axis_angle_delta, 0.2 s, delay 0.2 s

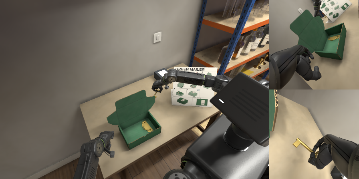R 603 -226 907, 1 0 -100, 91 41 1, 0, tips 16 29 90, 16 44 91, 5 38 53, -9 35 47, -18 35 43. L 464 257 941, 8 -10 -99, -64 76 -13, 15, tips 14 -20 90, 14 -59 92, 5 -36 62, -9 -34 55, -18 -33 50. Base. Camera 56 345 1672, 61 -41 -68, -62 -78 -8

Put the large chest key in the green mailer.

right position: -10.6 0.9 1.7; rotation: 0.02 0.08 1.00 10.5; thumb: 0.1 0.8 -0.4; index: 0.1 -0.7 -0.5; middle: 0.0 0.0 0.0; ring: 0.0 0.0 0.0; little: 0.0 0.0 0.0
left position: 0.0 0.0 0.0; gripper: 1.5; thumb: 0.0 0.0 0.0; index: 0.0 0.0 0.0; middle: 0.0 0.0 0.0; little: 0.0 0.0 0.0
base: 0.0 0.0 0.0
